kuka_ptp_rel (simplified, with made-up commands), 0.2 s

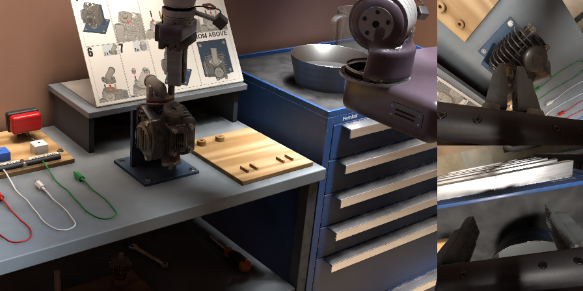R joints -8 0 34 123 0 23 8, 315 -155 222, 0 0 -100, 0 100 0, 94. L joints 28 22 33 84 1 41 6, 428 385 217, 0 -1 -100, -57 82 -1, 13. Torso joints 838. Base. Camera -789 1212 703, 72 -57 -40, -59 -80 6

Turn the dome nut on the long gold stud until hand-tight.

R: PTP_REL {A1 0.01, A2 0.07, A3 -0.01, A4 -0.08, A5 0.01, A6 0.03, A7 -0.01}
L: PTP_REL {A1 -0.11, A2 -0.06, A3 0.03, A4 0.09, A5 -0.33, A6 0.00, A7 0.48}
L: GRIP(23.4)
